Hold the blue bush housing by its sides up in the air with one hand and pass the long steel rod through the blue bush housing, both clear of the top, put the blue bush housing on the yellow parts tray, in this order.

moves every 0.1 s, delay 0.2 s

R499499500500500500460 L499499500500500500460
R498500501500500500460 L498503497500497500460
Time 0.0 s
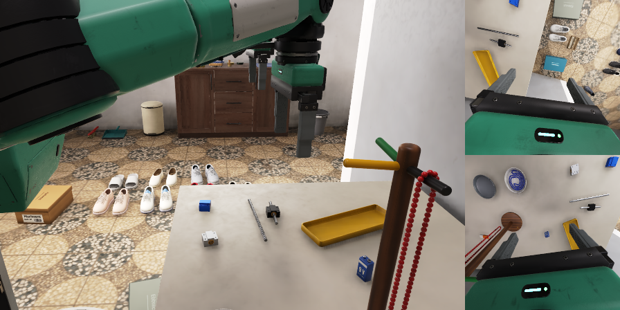C522 R526549388500600500485500599110e462509322 L519548510499600501484499599110e439508555

R497501503500501501460 L498509492499493501460
R496502504500501501479 L497516486498489501460
R496503505500501501500 L497522480497485501474
R495503506500501501500 L497525477497482502500
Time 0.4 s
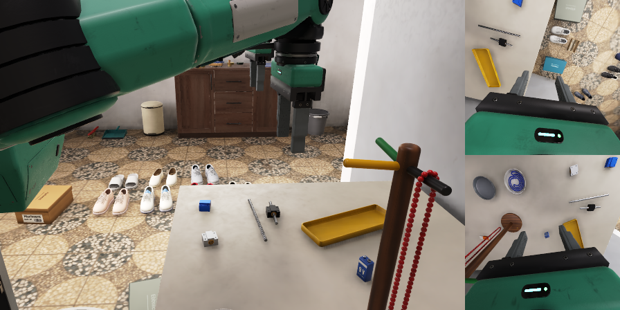C522 R525549389499600500486500599066e462510322 L519552507498600499474500597036e440509554

R494504507500502502500 L497526476497481502500
R494505508500502502500 L497525477497481502500e508508493
R493505509500502502500 L497526476496481502500e508508493
R492506511500503503500 L497526476496481502500
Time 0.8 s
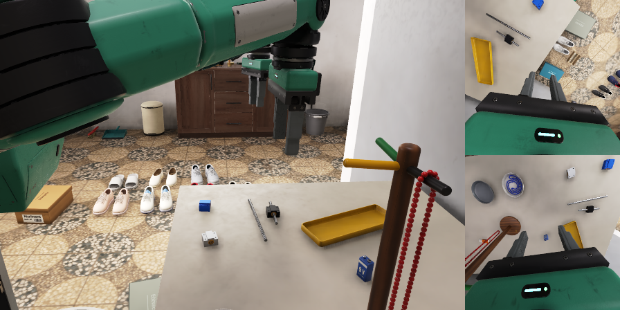C522 R523552392497600500488500599066e463510323 L518563497496600495449503586031e443513552

R492507512500503503500 L496526476497481502500
R492507512499503503500 L497526477497481502500
R491507512500503503500 L497526476497481502500
R491508512500503503500 L497526476497481502500
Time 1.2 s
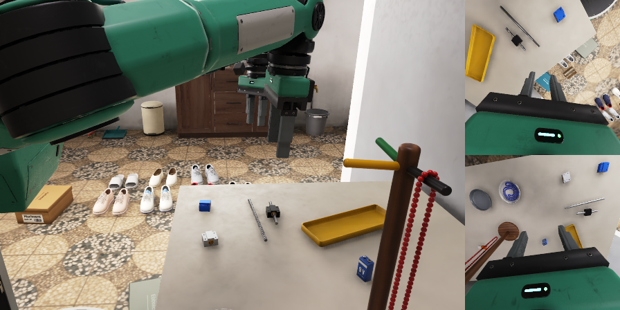C522 R520555397493600500492500600066e465511326 L517575487496599489427504568031e446517550

R492507512500502503500 L498526477497481502500e508509491
R492507512500503503500 L498526477496481502500
R491507512500503503500 L497526476496481501500
R491508512500503503500 L497526476497481501500
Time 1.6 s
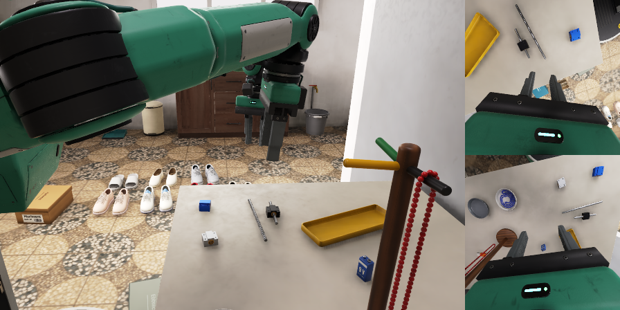C522 R517558402488599500496500600066e467512328 L517586477496599484411504545031e449521547

R492507512500503503500 L498525477497481502500
R493506510500502503500e505500509 L498526477497481502500
R493505510500502503500 L498526477497481502500
R493505509500502502500 L498527481497481502500e507511490
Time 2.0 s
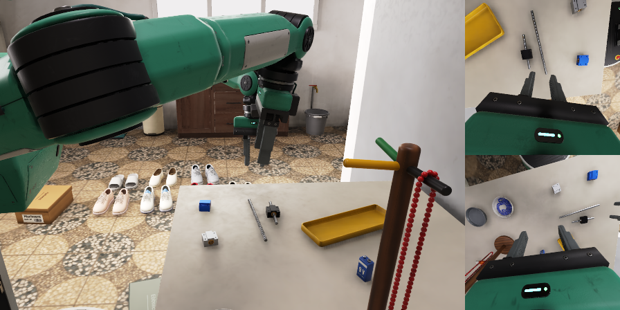C522 R515562407484599500500500600066e469512331 L516598467499598479402503518031e452525543

R494505507500502502500 L498529488497482501500e506512493
R495503506 L499526494497484501500e504513497
R496502506500501501500 L499519498497488501500e502509499
R496502505500501501500 L499512500499493501500e501506499
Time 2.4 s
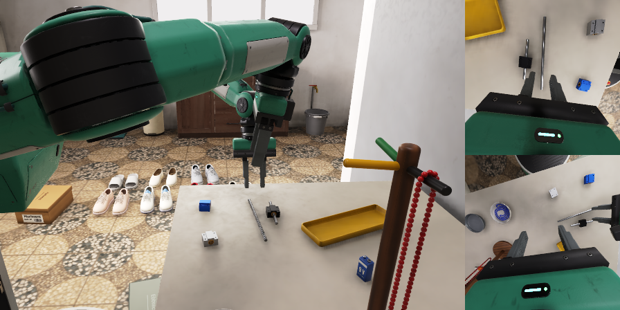C522 R513564410481598501503500600066e470513333 L516610460503597476400501492031e455530540

R496502504500501501500
L499500500
R498500501 L499499501500500499500
hold
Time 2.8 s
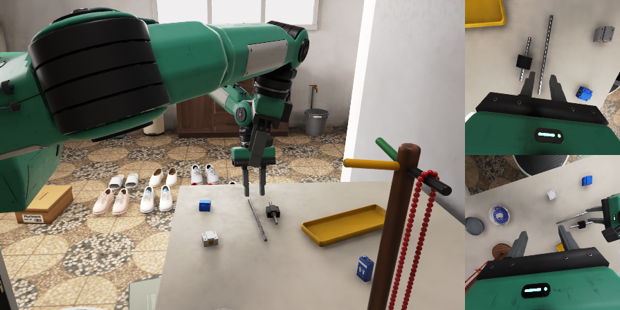C522 R512565411479598501504500600066e470513334 L516613460503597475401499485031e455531540

hold
L499499500
hold
hold
R498498501 L498498500
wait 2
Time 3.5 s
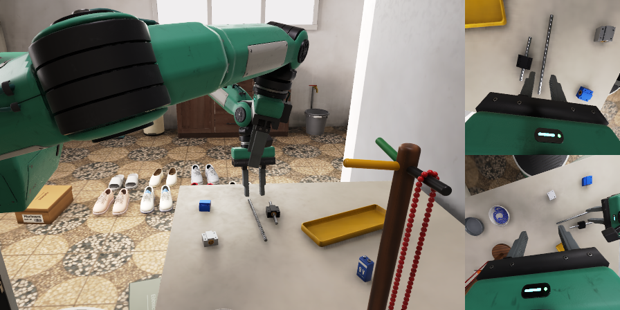C522 R512565411479598501504500600066e470513334 L516613460504597475401500485031e455530540

hold
L499507500
L499515499499499500500
L498522499
L498524499
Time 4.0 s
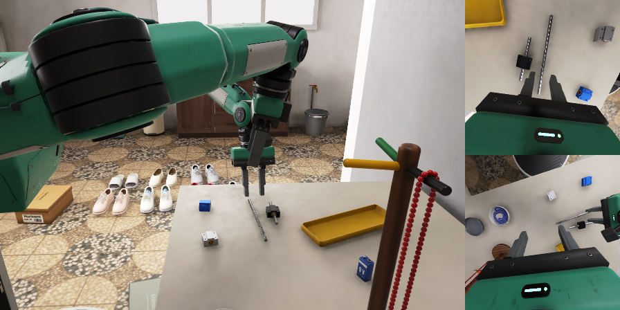C522 R511565411479598501504500600066e470513334 L516615460504597475401500485031e455532540

L498521499
R498499500 L499515500
L499507500
hold
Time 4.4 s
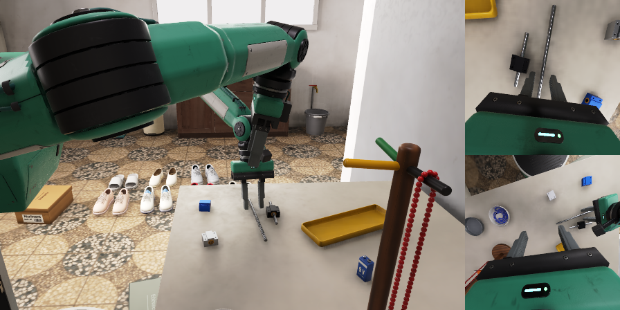C522 R511565411479598501504500600066e470513334 L516625460504597474401500484031e456538539

hold
hold
L499501500500500500469
hold
hold
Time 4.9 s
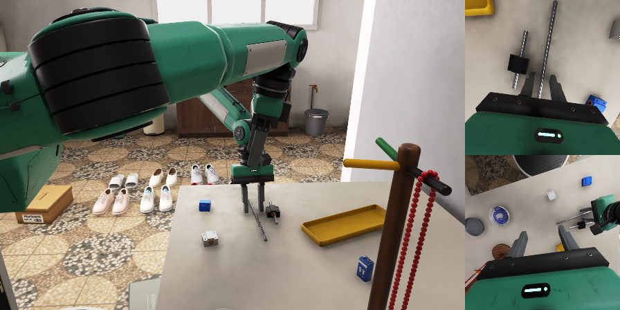C522 R511565411479598501504500600066e470513334 L516626460504597474401500484031e456538539

hold
hold
hold
hold
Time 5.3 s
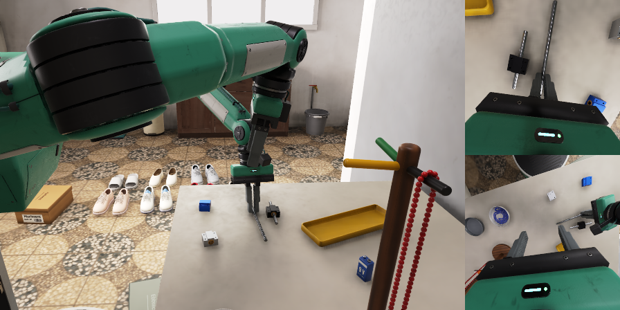C522 R511565411479598501504500600066e470513334 L516626460504597474401500484007e456538539

hold
L499488500e500494499
L500475501e498486501
L504462503499501496500e495481506
R497499502 L508458506498503492500e492481511
R494504508 L515467510498505487500
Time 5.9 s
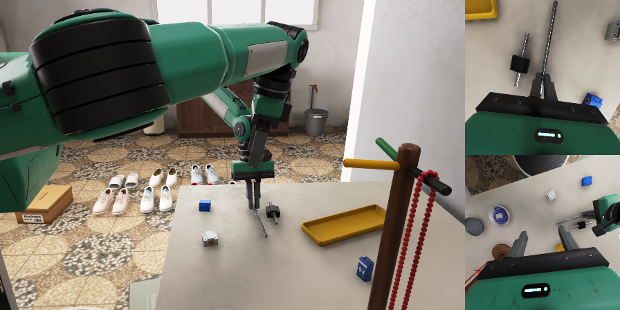C522 R512565411479598501504500600066e470513334 L516619460504597474401500484007e455533541

R490511516 L519482513498507484500
R486519526 L522489514497507482500
R482524533 L522490514497507482500
R479527536e512507524 L520489513497507482500
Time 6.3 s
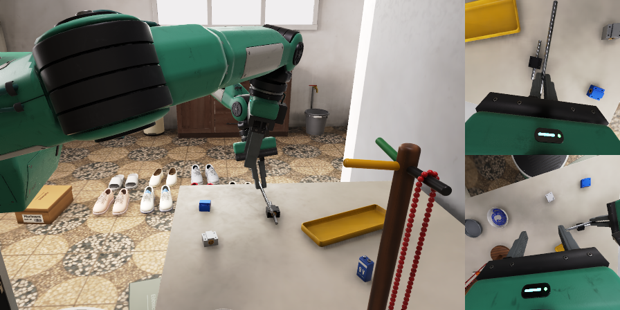C522 R509568416479598501504500600066e472515337 L523608464521593470402520492007e451529547

R478527536500501500500e511507525 L520489512497507482500
R478527536e512509528 L520488512497506482500
R478528537e512512530 L520489513497507481500
R479527537e511511531 L520488513497507481500
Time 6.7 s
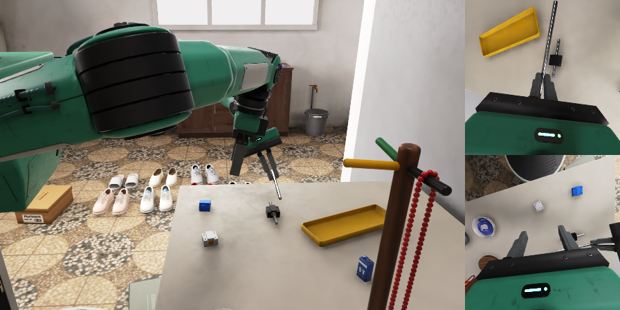C522 R501580431479598501505500600066e477517347 L532604470541584463410544501007e447531554

R479528536 L520488513497507482500
R479527536 L520487512497506482500e494511510
R479528536 L519489512498506482500e495511508
R479528536 L519488512498507482500
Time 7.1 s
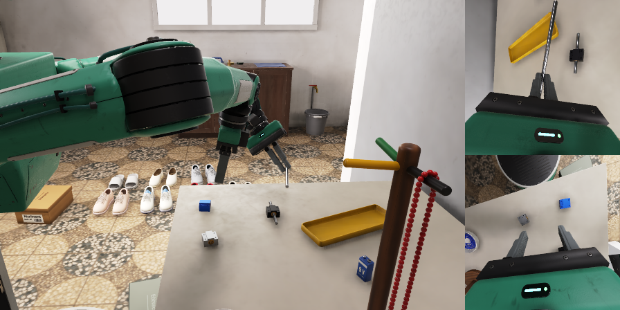C522 R492592447479598501505500600066e481522360 L542599475557569455425566507007e443535560

R480529535 L518488512497507482500
R484531528 L518487512497507482500
R487534520e503518525 L518487512497506482500
R493531510 L518487510497506482500
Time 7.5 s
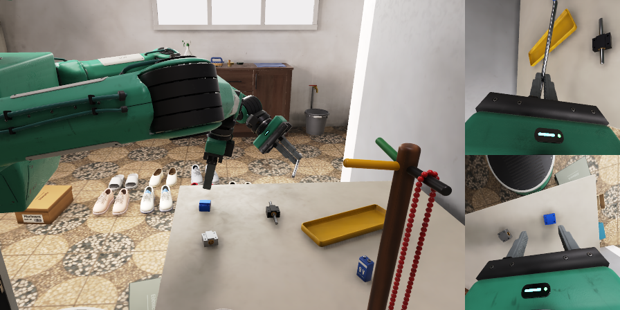C522 R484605462479598500505501600066e484529374 L550595480567551446446583511007e441543564

R497522502 L516488511498506483500
R499512498 L512491510498505486500
R499503498500500500500 L508493507499503489500
R499499499 L504495503499502494500
